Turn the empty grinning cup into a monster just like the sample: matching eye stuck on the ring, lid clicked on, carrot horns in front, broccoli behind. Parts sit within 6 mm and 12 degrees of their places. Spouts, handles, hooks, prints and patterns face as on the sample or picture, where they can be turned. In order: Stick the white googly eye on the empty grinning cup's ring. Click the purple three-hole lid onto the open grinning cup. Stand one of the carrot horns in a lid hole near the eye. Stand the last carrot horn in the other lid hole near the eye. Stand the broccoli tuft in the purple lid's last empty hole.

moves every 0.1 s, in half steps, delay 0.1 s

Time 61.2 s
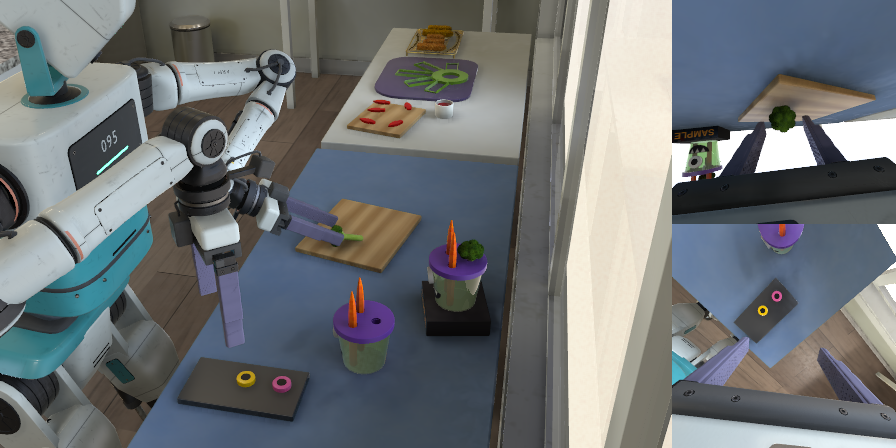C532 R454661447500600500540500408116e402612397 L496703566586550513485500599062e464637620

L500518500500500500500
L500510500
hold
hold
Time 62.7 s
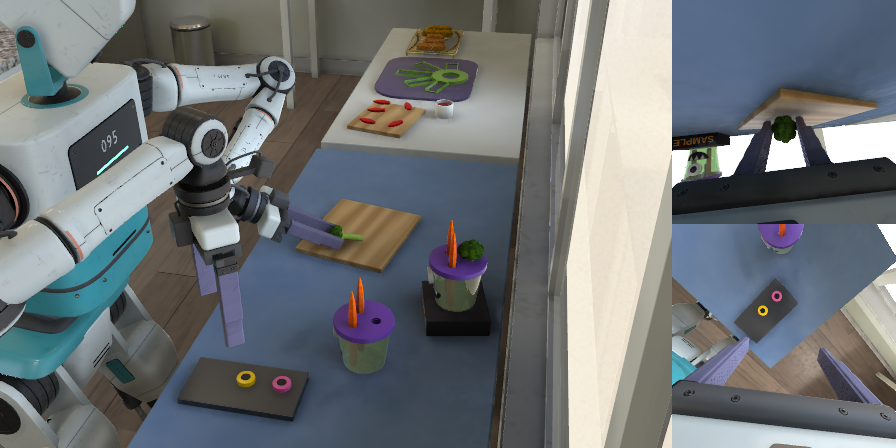C532 R454661447500600500540500408116e402612397 L496706566586550513485500599040e463641621

L508470490494492502500
L514468482488486502500
L519472474484480502500
L521478468480474504500
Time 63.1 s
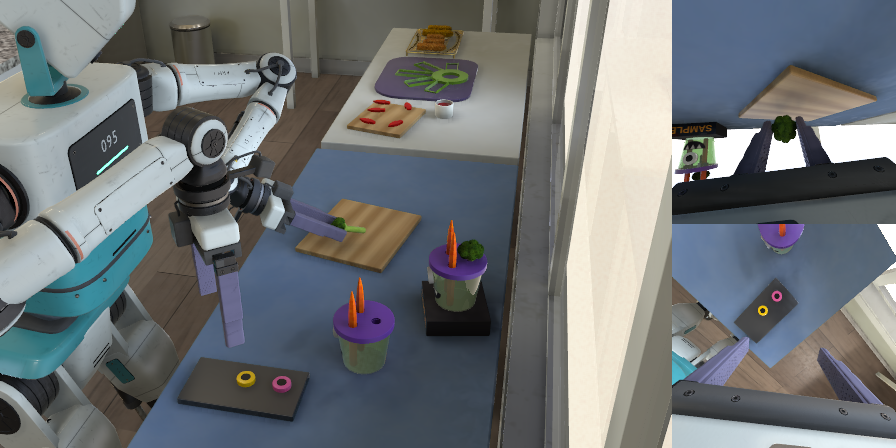C532 R454661447500600500540500408116e402612397 L498700563584552516479504598040e464639619

L523482464478472506500
L525484461476472504500
L525484461476472504500
L525484461476472504500
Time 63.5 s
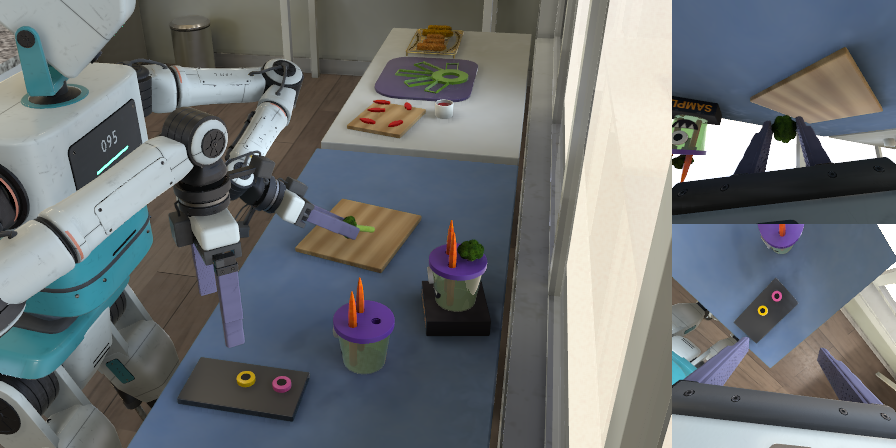C532 R454661447500600500540500408116e402612397 L503695556578558524459519589040e469640611

L525484461476472504500e515496460
L525484461476474504500e515482458
L525482459476474504500e515468458
L525482459476472504500e515460456
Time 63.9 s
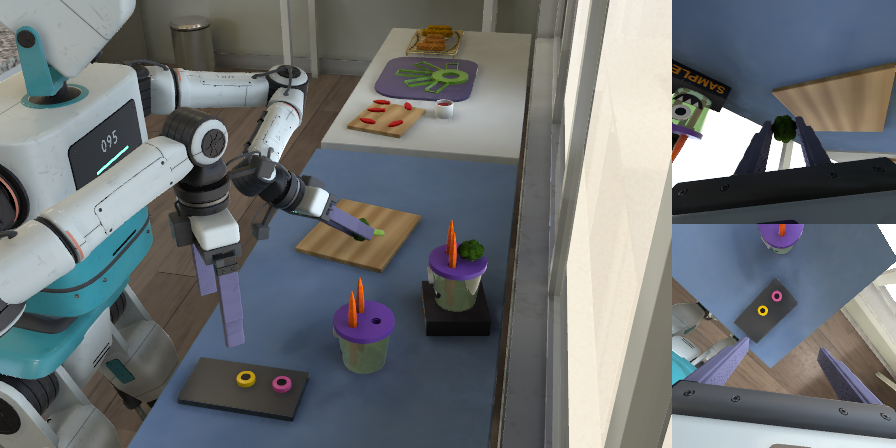C532 R454661447500600500540500408116e402612397 L508692547570566529440531574040e472638602

L525484459476472504500e513456458
L523484460478472504500e511454458
L523482460476472504500e509468460
L525484459476472504500e505488466
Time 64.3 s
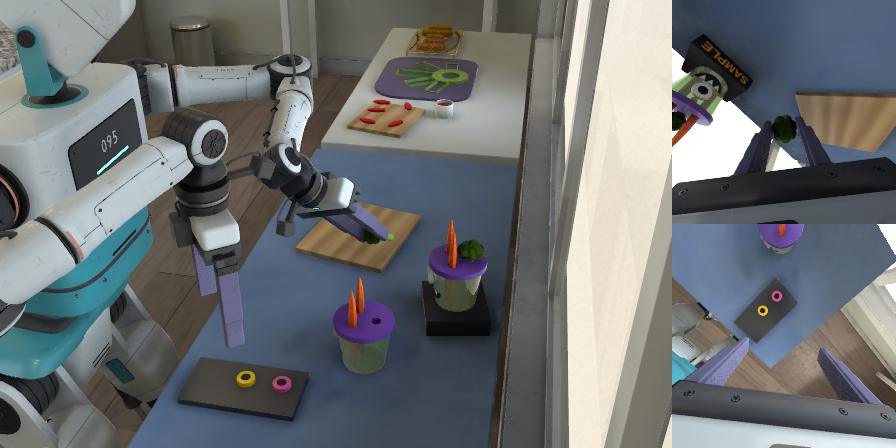C532 R454661447500600500540500408116e402612396 L514688538560573531425540552040e475629592

L525484459476474504500e501494466
L525484457476474506500e503500464
L525482457476472504500e501502466
L523484458476472504500e501500462
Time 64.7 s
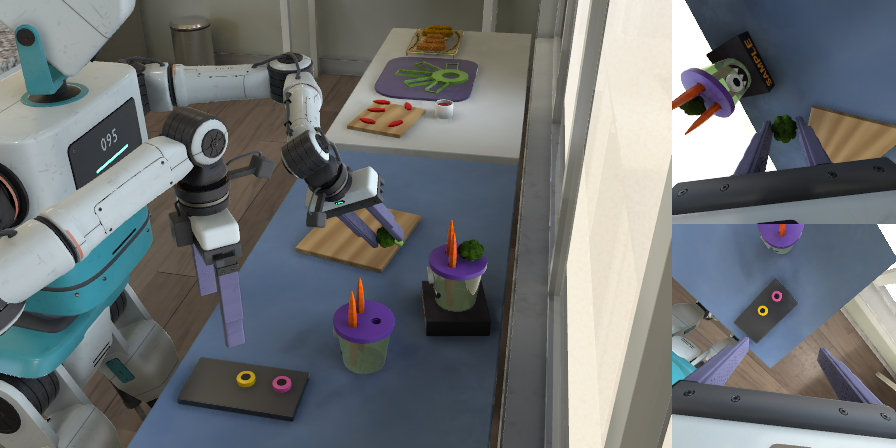C532 R454661447500600500540500408116e402612396 L519684529550581529414544527040e476627584

L523482458476472504500
L519484456476472504500
L513486456478474504500
L503486454478474504500
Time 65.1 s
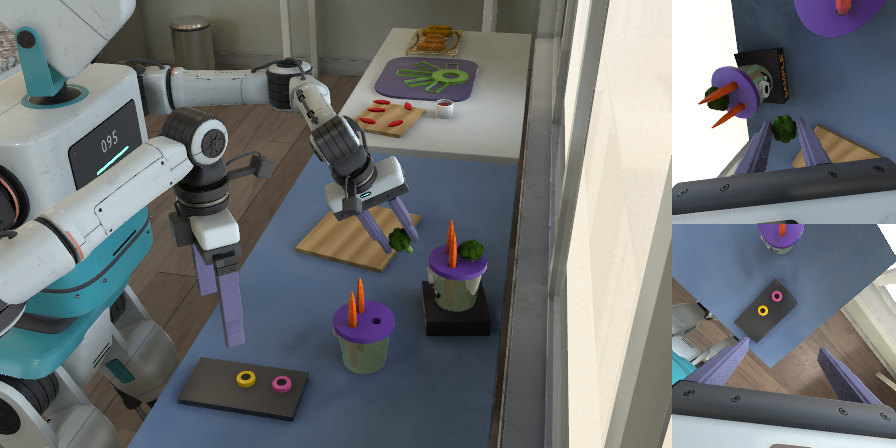C532 R454661447500600500540500408116e402612397 L524681520541588524409542499040e476627575

L493488450476472504500
L485490450476472502500
L481490448478472502500
L479488448478472504500
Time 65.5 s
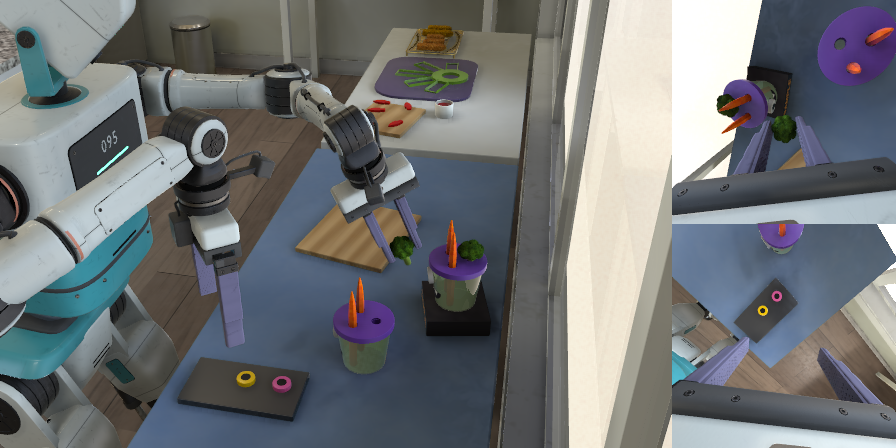C532 R454661447500600500540500408116e402612397 L523678509533593516411537473040e475627568

L479488448476472506500
L481490448476472504500
L481490448476472504500
L481488448476472504500e496496480
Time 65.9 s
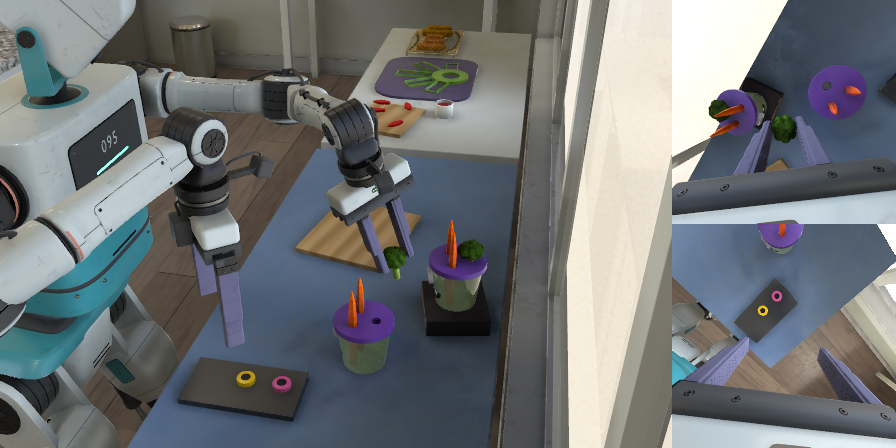C532 R454661447500600500540500408116e402612397 L519676498527596506418526449040e474628562

L479488446476472504500e498496480
L481488446476472504500e496502478
L481490448478474504500e496504482
L485496456480476504500
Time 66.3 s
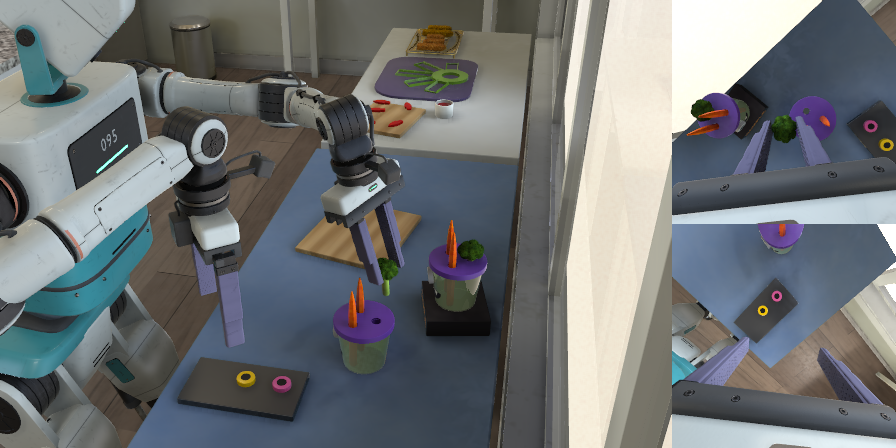C532 R454661447500600500540500408116e402612396 L514673486523597494431513429040e473628557

L487502464484480504500
L492512476488488502500
L496516486494494500500
L498516496
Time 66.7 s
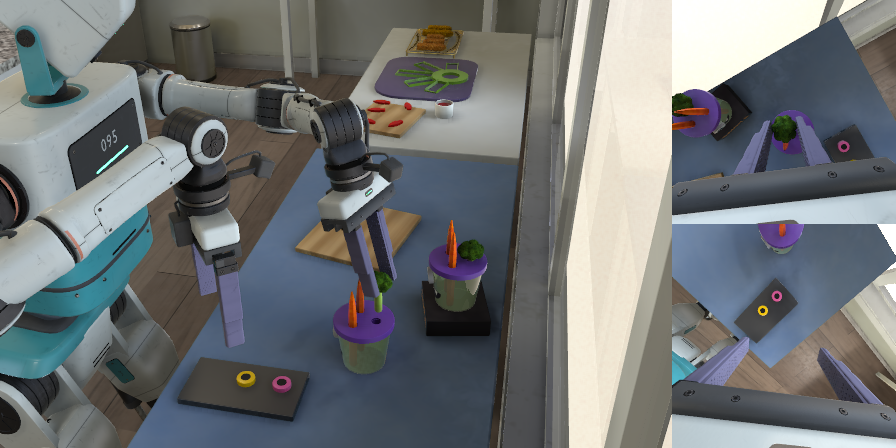C532 R454661447500600500540500408116e402612396 L511674478522597486442501419040e472630555

L498512498
L500506500
hold
hold
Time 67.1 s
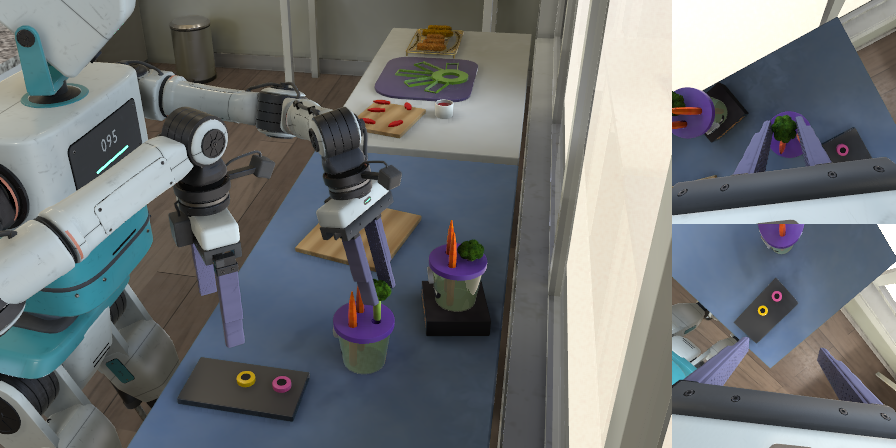C532 R454661447500600500540500408116e402612396 L511676477522596485443501418040e472631555

hold
L500502502498500502500
L500506502
L500508502
L500514500
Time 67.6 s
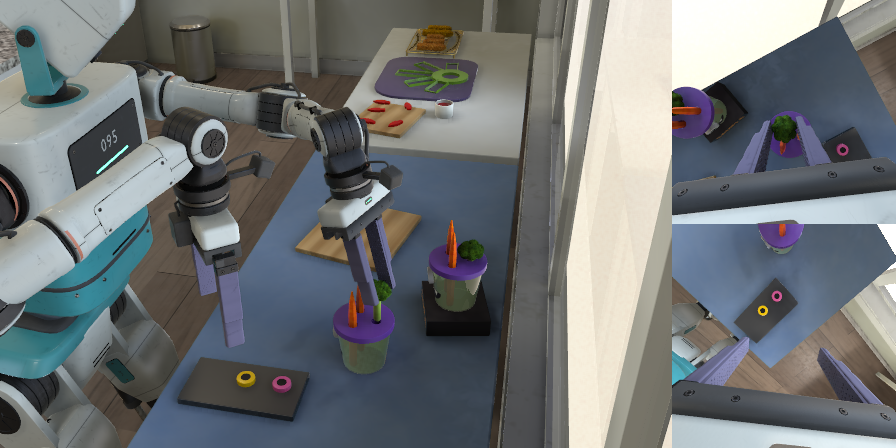C532 R454661447500600500540500408116e402612396 L511677477521596485443500418040e472632556

L500522500
L500530500
L500532500
L500530500
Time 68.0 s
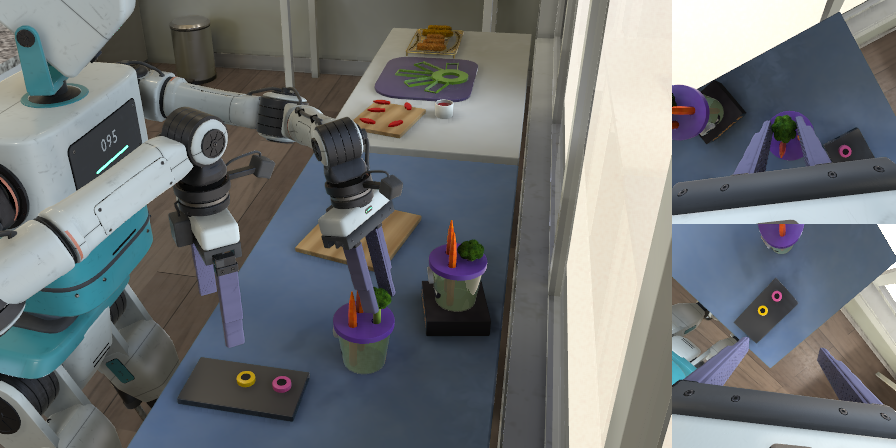C532 R454661447500600500540500408116e402612396 L511682478521596485443500418040e472635557

L500528500
L500518500
L500508500
hold
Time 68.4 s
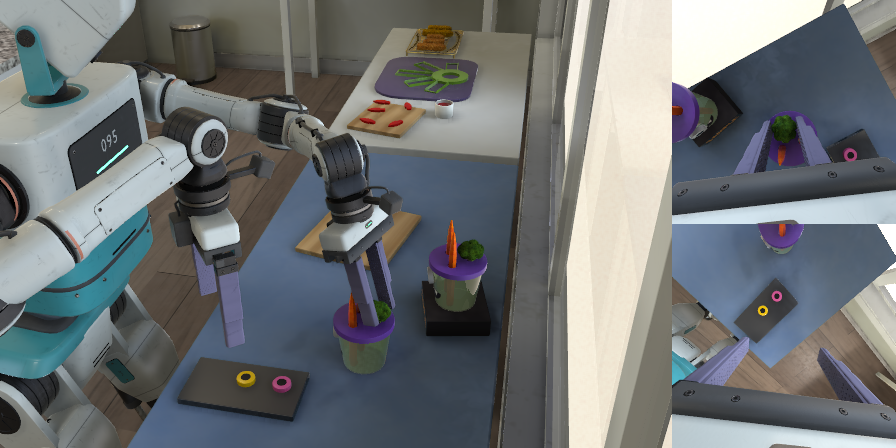C532 R454661447500600500540500408116e402612396 L511687477521596485443500418040e472638557

L500502500
hold
hold
L500500500500500500514
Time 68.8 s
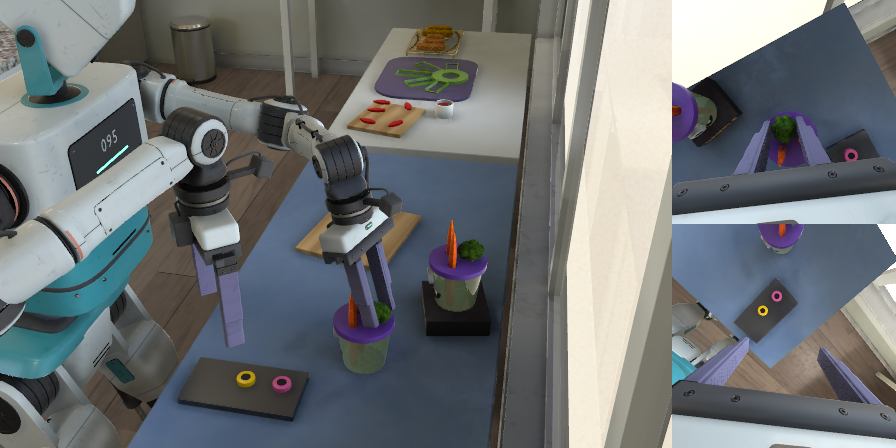C532 R454661447500600500540500408116e402612396 L511688478522596485443500418040e472638557

hold
hold
hold
hold
hold
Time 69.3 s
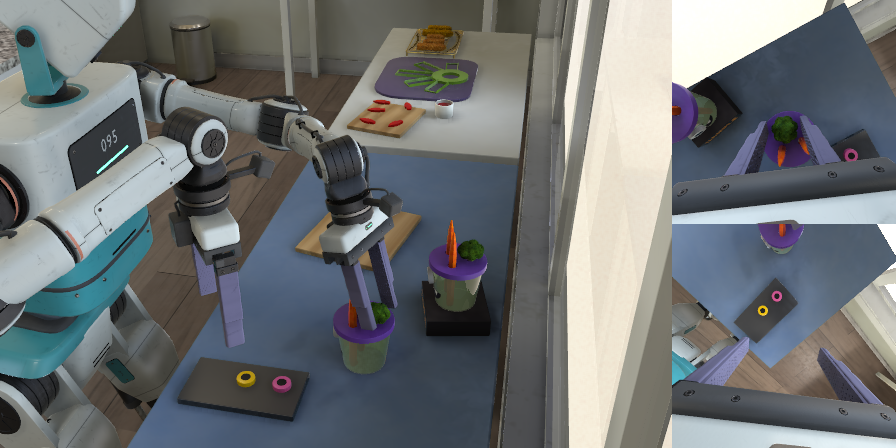C532 R454661447500600500540500408116e402612396 L511688477522596485443500418054e472638557

L498494502
L498486502
L498476502
L496466502
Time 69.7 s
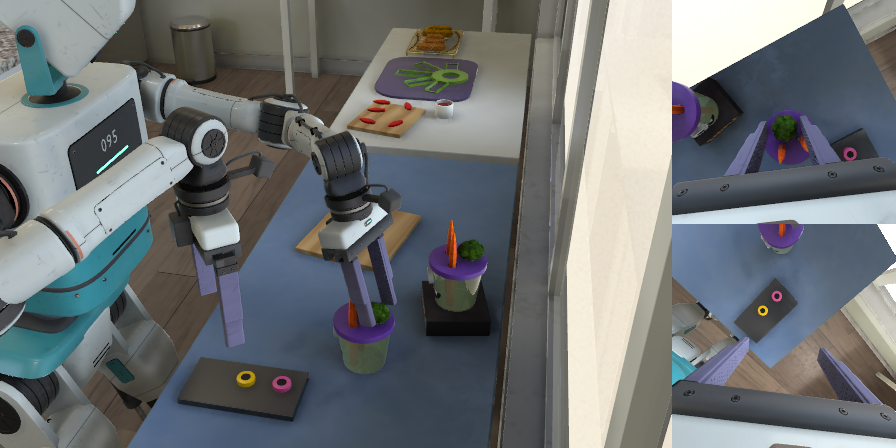C532 R454661447500600500540500408116e402612396 L511686478522596485443500418054e472638557

L494456502
L494448504
L496446502e502462498
L498442502e502458494
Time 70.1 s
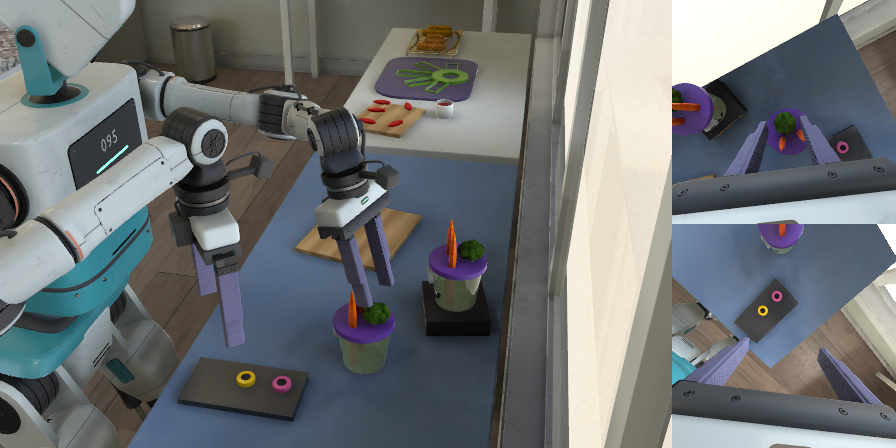C532 R454661447500600500540500408116e402612396 L510676479522596484443500418054e473633557

L498436502
L498430500
L500422500
L500420500
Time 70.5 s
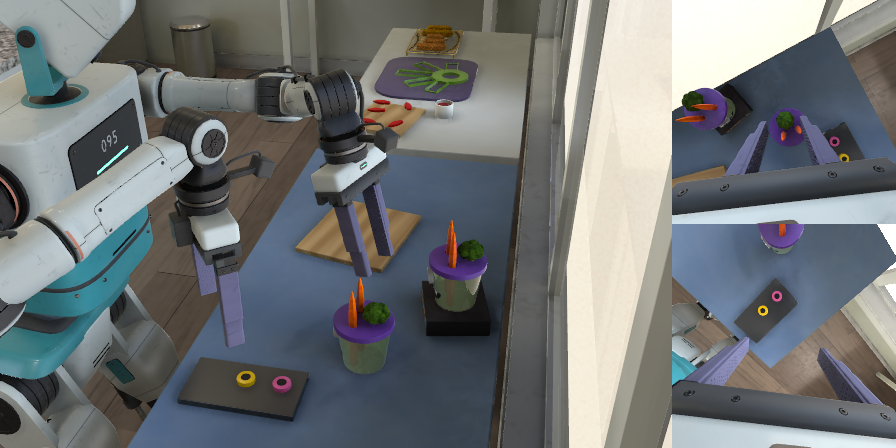C532 R454661447500600500540500408116e402612397 L509661479522596484443500418054e472624556

L500426500
L500438500
L500456500
L500474500
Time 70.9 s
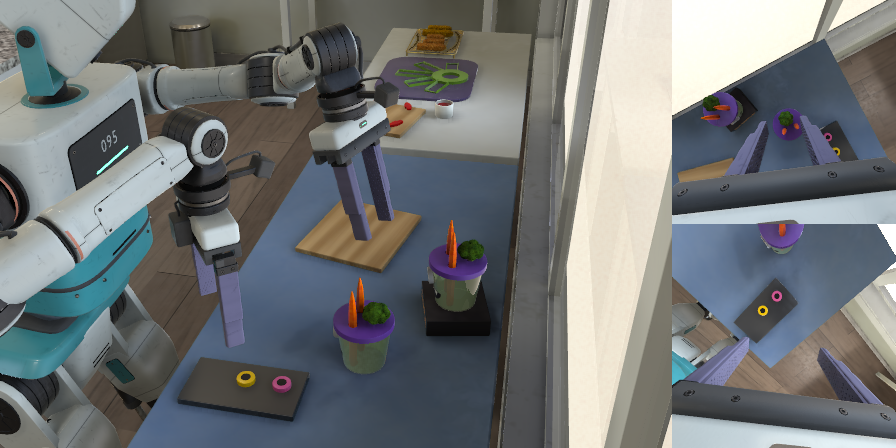C532 R454661447500600500540500408116e402612397 L509646479521596484443499418054e470615552

hold
L500498500
L500500500
hold
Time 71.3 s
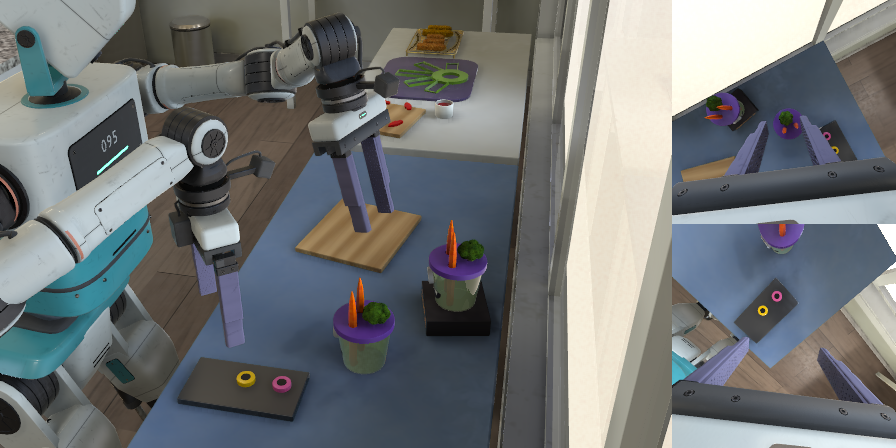C532 R454661447500600500540500408116e402612397 L509644479521596485443500418054e469612551

hold
hold
hold
hold
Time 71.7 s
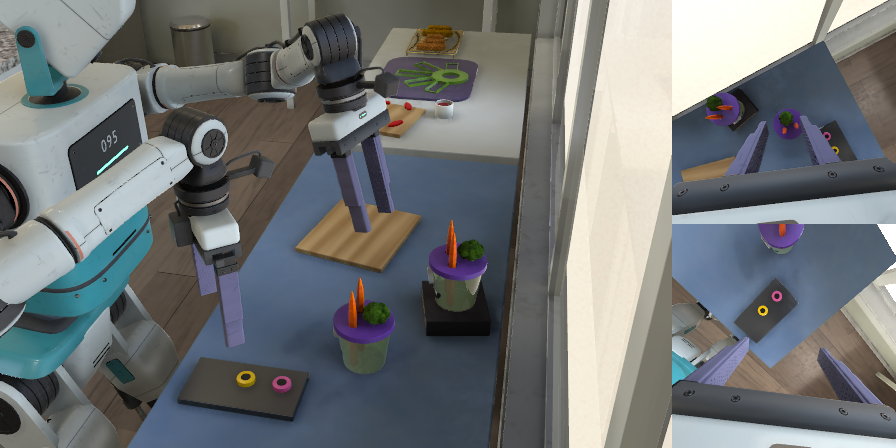C532 R454661447500600500540500408116e402612397 L509644479522596485443500418054e469612551

hold
hold
hold
hold
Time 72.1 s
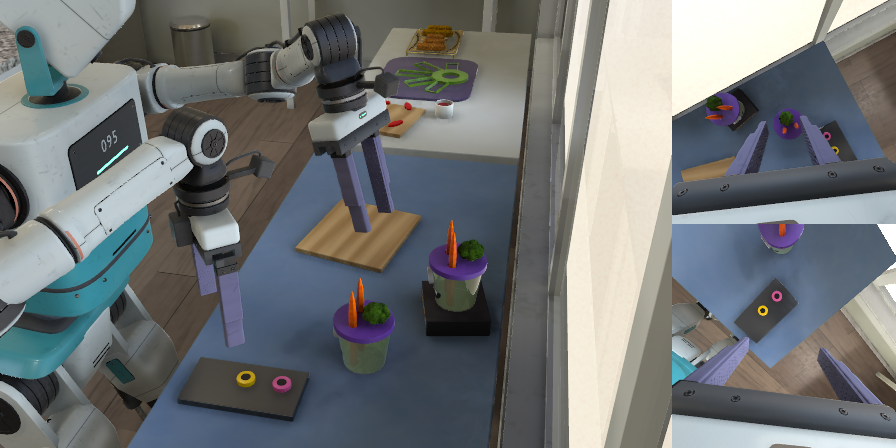C532 R454661447500600500540500408116e402612396 L509644479522596485443500418054e469612551

done
